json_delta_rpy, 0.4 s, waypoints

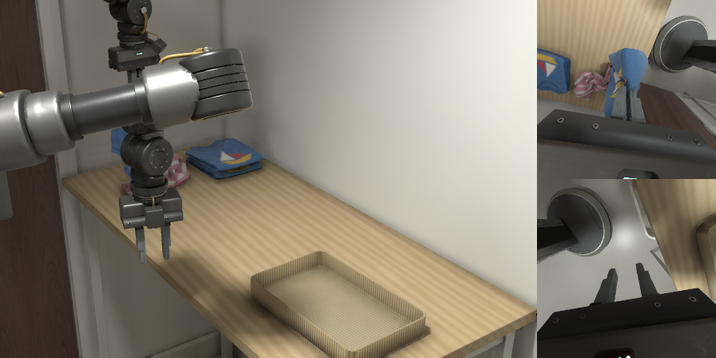R 372 -204 142, 0 0 -100, 97 -22 0, 34. L 529 230 312, 0 0 -100, -99 -14 0, 4. Base. Camera -103 -1411 867, 47 78 -41, 86 -52 0

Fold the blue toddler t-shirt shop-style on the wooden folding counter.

{"right": {"position": {"x": 1.2, "y": -1.2, "z": -0.8}, "rotation": {"roll": 0.1, "pitch": 0.1, "yaw": 0.0}}, "left": {"position": {"x": 2.0, "y": -1.9, "z": -0.5}, "rotation": {"roll": 0.2, "pitch": 0.1, "yaw": -0.1}, "grip": 0.00}, "base": {"forward": -41.8, "left": -1.1, "turn_left": 3.1}}
